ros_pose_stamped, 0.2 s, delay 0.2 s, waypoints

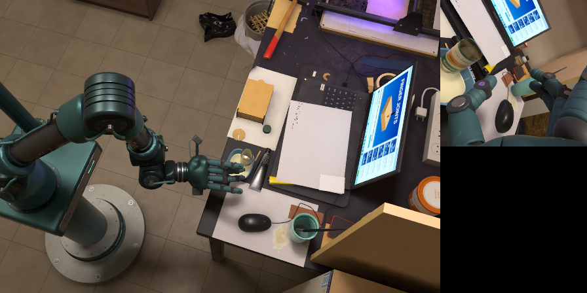R 621 211 130, 93 35 -12, 28 -44 85, 50, tips 0 -36 145, 35 101 130, 12 33 147, -12 33 147, -35 101 130. Camera 703 -186 1296, -12 36 -92, 95 30 0
pose: {position: {x: 0.6213, y: 0.2110, z: 0.1297}, orientation: {x: 0.574, y: 0.482, z: 0.625, w: 0.216}}
gripper: {position: 0.0505}
thumb: {thumb_x: 0.0000, thumb_y: -0.0358, thumb_z: 0.1446}
index: {index_x: 0.0345, index_y: 0.1014, index_z: 0.1303}
middle: {middle_x: 0.0115, middle_y: 0.0328, middle_z: 0.1468}
ring: {ring_x: -0.0115, ring_y: 0.0328, ring_z: 0.1468}
little: {little_x: -0.0345, little_y: 0.1014, little_z: 0.1304}

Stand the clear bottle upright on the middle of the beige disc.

pose: {position: {x: 0.5953, y: 0.2375, z: 0.1124}, orientation: {x: 0.642, y: 0.366, z: 0.673, w: 0.036}}
gripper: {position: 0.0506}
thumb: {thumb_x: 0.0000, thumb_y: -0.0348, thumb_z: 0.1447}
index: {index_x: 0.0345, index_y: 0.1031, index_z: 0.1287}
middle: {middle_x: 0.0115, middle_y: 0.0332, middle_z: 0.1468}
ring: {ring_x: -0.0115, ring_y: 0.0333, ring_z: 0.1469}
little: {little_x: -0.0345, little_y: 0.1031, little_z: 0.1287}
